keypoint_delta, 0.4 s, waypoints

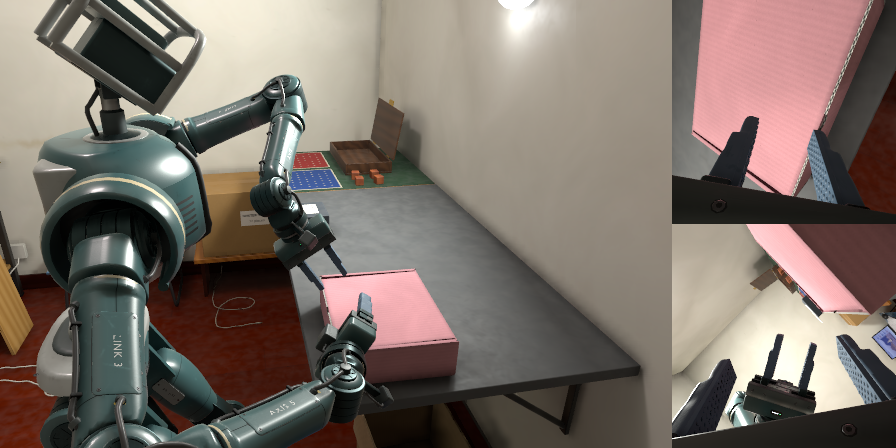R 24 510 745, 10 12 99, -51 86 -5, 88. L -12 504 894, 52 85 10, -83 53 -17, 44. Base. Camera 666, 0 40 92, 100 0 0

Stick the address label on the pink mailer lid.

R500500500499499501499500501 L499500500501500500501500500 B462554498
